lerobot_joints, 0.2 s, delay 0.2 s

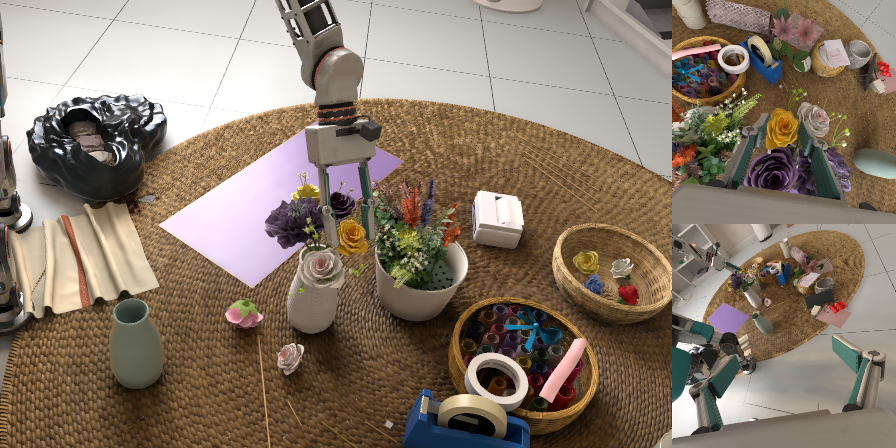R joints 48 36 -39 103 -117 68 -73, 500 -80 439, -4 80 -60, 96 -12 -23, 144. L joints -5 54 -1 62 -25 24 -112, 316 742 285, 56 4 -83, 6 -100 0, 52. Torso joints 52. Camera 1054 377 1049, -67 31 -67, 31 94 11
{"right_j1.pos": 47.6, "right_j2.pos": 36.0, "right_j3.pos": -39.1, "right_j4.pos": 102.9, "right_j5.pos": -117.2, "right_j6.pos": 68.4, "right_j7.pos": -72.9, "right_grip.pos": 100, "left_j1.pos": -4.6, "left_j2.pos": 54.2, "left_j3.pos": -0.7, "left_j4.pos": 61.9, "left_j5.pos": -25.1, "left_j6.pos": 24.3, "left_j7.pos": -111.8, "left_grip.pos": 36, "t1.pos": 52.0}

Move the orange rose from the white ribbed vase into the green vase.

{"right_j1.pos": 47.6, "right_j2.pos": 36.1, "right_j3.pos": -39.1, "right_j4.pos": 102.9, "right_j5.pos": -117.1, "right_j6.pos": 68.4, "right_j7.pos": -72.9, "right_grip.pos": 100, "left_j1.pos": -19.3, "left_j2.pos": 59.9, "left_j3.pos": 7.7, "left_j4.pos": 75.4, "left_j5.pos": -20.8, "left_j6.pos": 16.2, "left_j7.pos": -105.2, "left_grip.pos": 36, "t1.pos": 52.1}
